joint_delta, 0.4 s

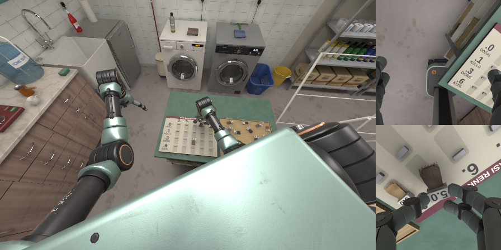R joints 10 6 82 -2 -85 -23, 496 -314 72, 11 -15 -98, 92 38 4, 19, tips 0 -20 145, 12 20 147, -12 14 145. L joints 44 -17 60 -13 -105 99, 615 91 252, 0 0 -100, 0 -100 0, 126, tips 0 75 145, 12 -74 147, -12 -74 147. Torso joints 945. Base. Head -24 60. Camera 115 -28 829, 45 -20 -87, -41 -91 0

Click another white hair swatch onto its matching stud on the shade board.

R566392397421560317485t500504499i500493498m500500500 L499499502499499500500 B500500500
